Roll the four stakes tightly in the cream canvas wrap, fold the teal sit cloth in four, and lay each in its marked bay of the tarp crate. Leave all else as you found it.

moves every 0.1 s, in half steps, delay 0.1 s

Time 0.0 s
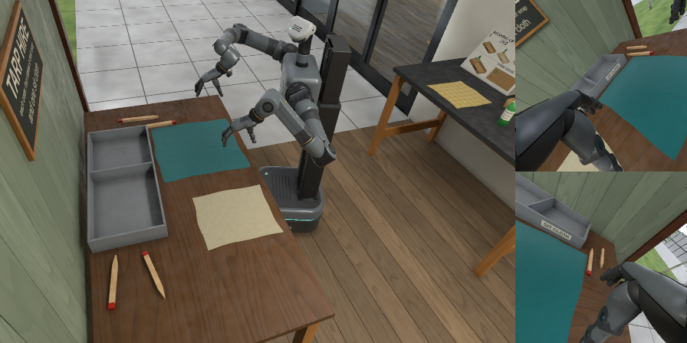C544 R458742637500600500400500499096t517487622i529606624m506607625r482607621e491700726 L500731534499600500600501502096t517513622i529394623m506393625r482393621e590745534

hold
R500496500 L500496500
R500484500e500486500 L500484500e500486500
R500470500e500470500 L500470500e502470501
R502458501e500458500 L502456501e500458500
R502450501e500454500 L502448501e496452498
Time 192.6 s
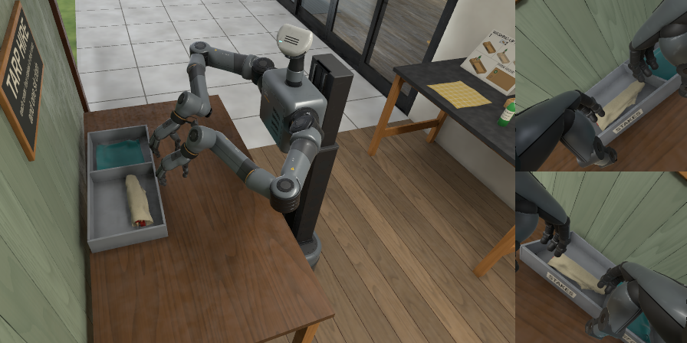C544 R429738519501600494408498461060t517508624i527585625m506585624r484585621e451684623 L441738485497600505597502526060t517492624i527415625m506415625r484415621e538700432

hold
hold
hold
hold
hold
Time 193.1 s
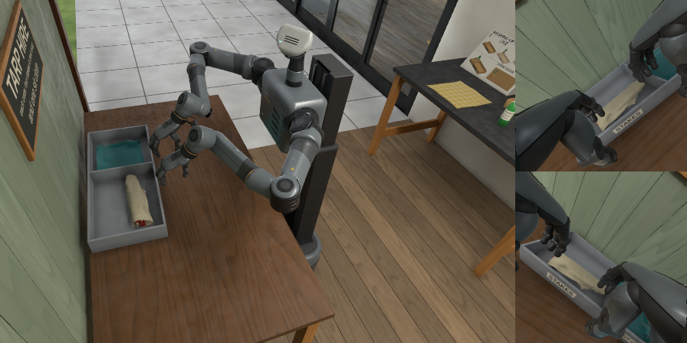C544 R429738519501600494408498461060t517508624i527585625m506585624r484585621e451684623 L441738485497600505597502526060t517492624i527415625m506415625r484415621e538700432

done
